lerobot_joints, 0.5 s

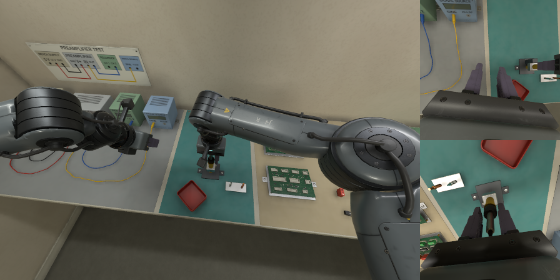R joints 105 -1 -109 73 -76 20 166, 522 34 127, 0 0 -100, 4 100 0, 34. L joints 128 56 -117 124 -65 -4 -35, 511 246 233, 49 -10 -87, -20 -98 0, 32. Torso joints 471. Camera 232 8 664, 58 6 -81, 11 -99 0
{"right_j1.pos": 105.4, "right_j2.pos": -1.4, "right_j3.pos": -109.2, "right_j4.pos": 72.8, "right_j5.pos": -75.5, "right_j6.pos": 20.2, "right_j7.pos": 166.4, "right_grip.pos": 36, "left_j1.pos": 128.3, "left_j2.pos": 56.1, "left_j3.pos": -117.2, "left_j4.pos": 123.8, "left_j5.pos": -65.4, "left_j6.pos": -4.1, "left_j7.pos": -35.4, "left_grip.pos": 34, "t1.pos": 470.9}

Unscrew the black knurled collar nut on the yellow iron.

{"right_j1.pos": 105.4, "right_j2.pos": -1.3, "right_j3.pos": -109.2, "right_j4.pos": 72.9, "right_j5.pos": -75.6, "right_j6.pos": 20.2, "right_j7.pos": 166.6, "right_grip.pos": 3, "left_j1.pos": 128.3, "left_j2.pos": 56.1, "left_j3.pos": -117.2, "left_j4.pos": 123.8, "left_j5.pos": -65.4, "left_j6.pos": -4.1, "left_j7.pos": -35.4, "left_grip.pos": 34, "t1.pos": 471.0}
